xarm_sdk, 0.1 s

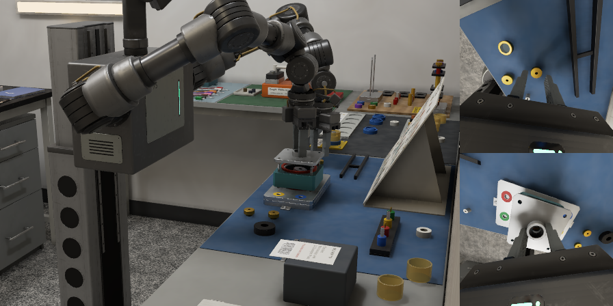R 483 58 118, 0 0 -100, 53 -85 0, 37. L 470 326 43, 0 0 -100, 88 -48 0, 35. Base. Camera 908 -1486 566, -36 89 -28, 93 37 0
right.set_servo_cartesian([482.7, 57.9, 117.6, 179.9, 0.2, 32.0])
right.set_gripper_position(286)
left.set_servo_cartesian([470.0, 326.1, 43.2, 179.9, 0.1, 61.4])
left.set_gripper_position(267)
base.move(0.0, 0.0, 0.0)

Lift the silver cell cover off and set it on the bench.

right.set_servo_cartesian([487.7, 46.1, 129.9, 179.9, 0.2, 28.2])
right.set_gripper_position(210)
left.set_servo_cartesian([469.8, 323.8, 64.0, 179.9, 0.1, 60.9])
base.move(0.1, 0.0, 0.0)
